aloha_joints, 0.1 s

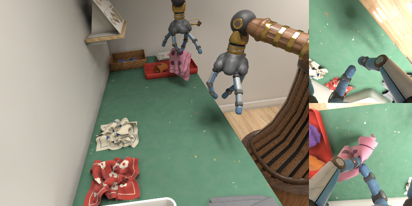R joints 45 96 -114 103 90 -65 17, 666 -241 246, 0 0 -100, 76 65 0, 0, tips 0 -12 180, 139 0 161, 0 8 176, -140 0 160. L joints 68 53 -98 123 46 -97 53, 579 246 198, 18 0 -98, -98 -2 -18, 15, tips 0 5 177, 140 0 161, 0 -29 179, -140 0 160. Torso joints 482. Base. Camera 865 964 644, 0 -85 -52, -99 7 -10
[1.180, 0.918, -1.702, 2.138, 0.800, -1.701, 0.917, 0.08, 0.000, 0.005, 0.177, 0.140, 0.000, 0.161, 0.000, -0.029, 0.179, -0.140, 0.000, 0.160, 0.790, 1.667, -1.996, 1.803, 1.568, -1.132, 0.290, 0.00, 0.000, -0.012, 0.180, 0.139, 0.000, 0.161, 0.000, 0.008, 0.176, -0.140, 0.000, 0.160, 0.482, 0.000, 0.000, 0.000]

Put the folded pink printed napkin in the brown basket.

[1.180, 0.918, -1.702, 2.138, 0.800, -1.701, 0.917, 0.08, 0.000, 0.005, 0.176, 0.140, 0.000, 0.161, 0.000, -0.029, 0.179, -0.141, 0.000, 0.160, 0.807, 1.665, -1.994, 1.799, 1.568, -1.136, 0.364, 0.00, 0.000, -0.002, 0.174, 0.140, 0.000, 0.160, 0.000, -0.003, 0.169, -0.140, 0.000, 0.160, 0.482, 0.000, 0.000, 0.000]
